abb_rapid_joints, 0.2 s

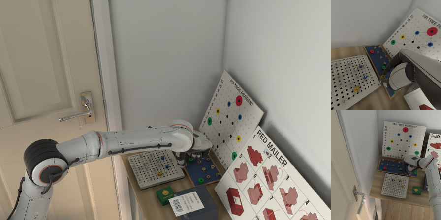R joints 26 15 91 17 55 -58, 674 -168 65, -1 13 -99, 100 7 0, 2, tips 21 48 176, 23 81 178, 9 62 98, -14 58 87, -31 57 79. Torso joints 278. Base. Camera -246 -789 1169, 63 48 -61, 60 -80 -2
MoveAbsJ [25.5,15.2,91.2,17.1,55.1,-57.9], vmax, fine, tool0;
g_MoveTo 2.3;
Set_thumb [21.1,48.2,176.4];
Set_index [22.9,81.4,178.5];
Set_middle [9.2,62.3,98.2];
Set_ring [-14.4,58.0,86.9];
Set_little [-30.6,57.0,78.7];
Set_torso [278.2];
Set_base [0.0,0.0,0.0];

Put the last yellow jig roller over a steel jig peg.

MoveAbsJ [19.9,9.6,98.3,13.2,46.7,-41.9], vmax, fine, tool0;
g_MoveTo 0.0;
Set_thumb [21.3,52.5,175.2];
Set_index [23.5,77.3,177.4];
Set_middle [9.2,62.3,97.1];
Set_ring [-14.7,58.3,86.5];
Set_little [-29.7,57.0,77.7];
Set_base [-0.1,0.0,0.0];
